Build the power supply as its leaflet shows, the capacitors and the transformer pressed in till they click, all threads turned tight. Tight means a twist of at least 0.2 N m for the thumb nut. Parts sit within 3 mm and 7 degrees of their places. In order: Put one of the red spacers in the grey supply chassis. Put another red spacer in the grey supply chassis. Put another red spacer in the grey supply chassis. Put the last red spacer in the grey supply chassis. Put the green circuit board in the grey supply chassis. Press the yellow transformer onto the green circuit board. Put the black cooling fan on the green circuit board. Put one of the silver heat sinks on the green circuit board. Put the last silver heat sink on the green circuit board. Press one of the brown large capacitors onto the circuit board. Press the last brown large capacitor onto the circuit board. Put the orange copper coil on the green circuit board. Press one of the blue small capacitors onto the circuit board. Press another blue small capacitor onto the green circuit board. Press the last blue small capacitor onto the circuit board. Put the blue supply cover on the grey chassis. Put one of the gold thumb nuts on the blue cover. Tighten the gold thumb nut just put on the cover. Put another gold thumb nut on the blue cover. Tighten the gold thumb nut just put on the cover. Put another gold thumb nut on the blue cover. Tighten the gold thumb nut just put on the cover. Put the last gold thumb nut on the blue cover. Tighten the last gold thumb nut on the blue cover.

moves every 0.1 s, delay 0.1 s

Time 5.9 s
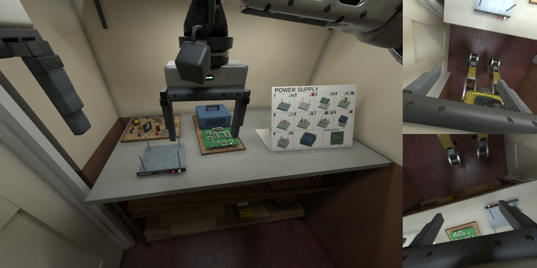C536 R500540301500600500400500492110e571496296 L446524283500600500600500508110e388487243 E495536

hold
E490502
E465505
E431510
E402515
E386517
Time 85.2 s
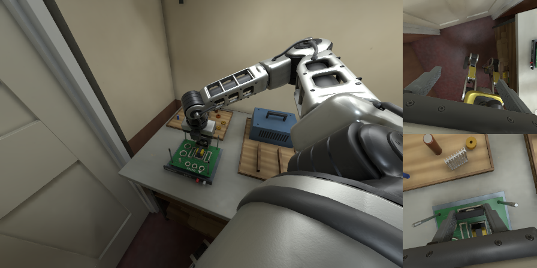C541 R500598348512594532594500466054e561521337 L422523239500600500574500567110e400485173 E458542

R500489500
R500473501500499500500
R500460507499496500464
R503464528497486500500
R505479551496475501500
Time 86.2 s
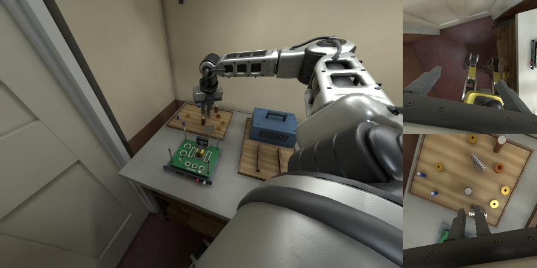C541 R504586384493597522596500529018e569521334 L422523239500600500574500567110e400485173 E458542

R506515548497475498500
R505514543498477498500
R504513534498481498500
R503512523499487499500
R501508512500493499500
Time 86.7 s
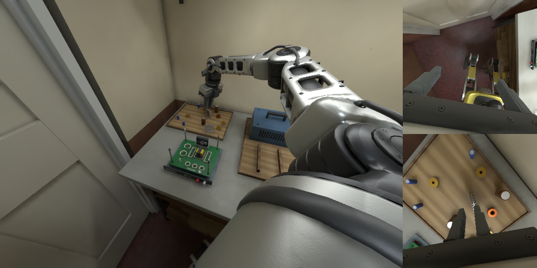C541 R507593406488598513578501563018e553525339 L422523239500600500574500567110e400485173 E458542

hold
hold
hold
R500510500
R500518500
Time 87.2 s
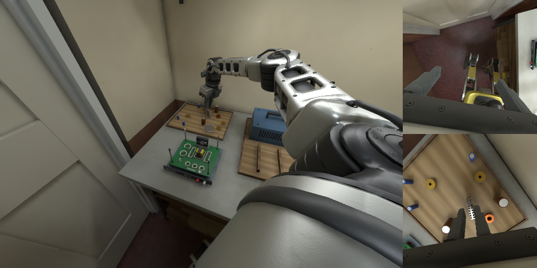C541 R507595409488599513574500568018e549527340 L422523239500600500574500567110e400485173 E458542

R500517500
R500510500
R500504500
hold
hold
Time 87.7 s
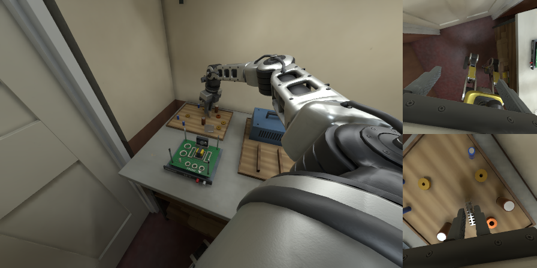C541 R507601409489599513574500568018e548530340 L422523239500600500574500567110e400485173 E458542

R500500500500500500490
hold
hold
hold
R501500500500500500497
hold
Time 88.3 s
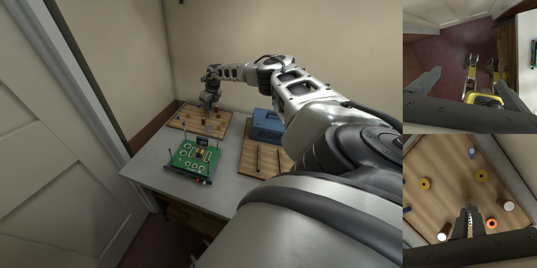C541 R507601409488599513574500568009e548530340 L422523239500600500574500567110e400485173 E458542

hold
hold
R500498500
R500494500
R500483500
R500470499
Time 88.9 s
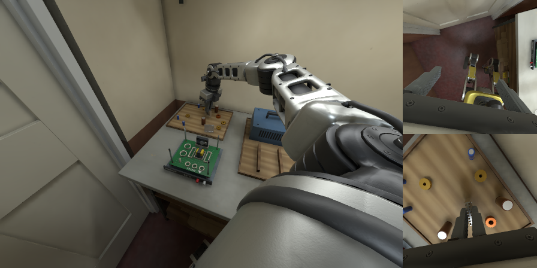C541 R507599409489599513574500568009e548530340 L422523239500600500574500567110e400485173 E458542

R499457498500501500500
R498451493500503500500
R494458478500510500500
R491469463500517500500e528481491
R488482451499522500500e527484490
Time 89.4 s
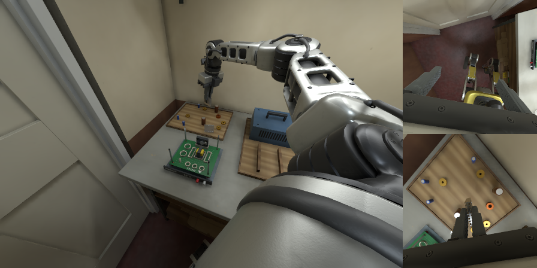C541 R506578402490598514580500560009e554521339 L422523239500600500574500567110e400485173 E458542

R485493441499526500500
R483500434499530500500
R482501431500531500500
R482501430499531500500
R482501430499531500500
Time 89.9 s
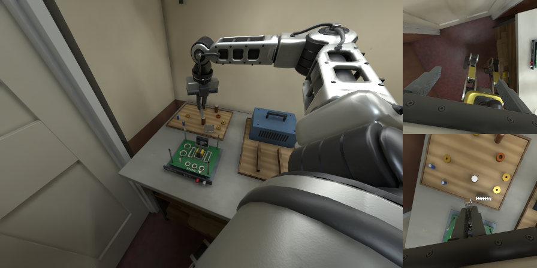C541 R497574370497598518599500513009e566516334 L422523239500600500574500567110e400485173 E458542

R484501435499529500500e486488502
R486501444499525500500
R490501457499519500500
R493501472499513500500
R496501485499507500500
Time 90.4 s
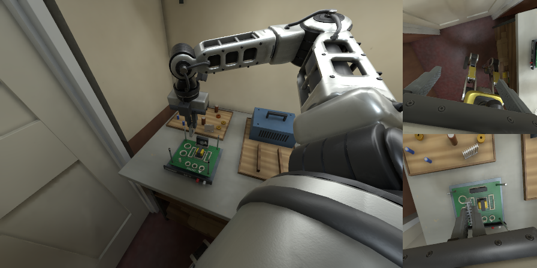C541 R490574341505598517595501469009e560511335 L422523239500600500574500567110e401485173 E458542

R498501494
hold
R500500500499500500500
hold
hold
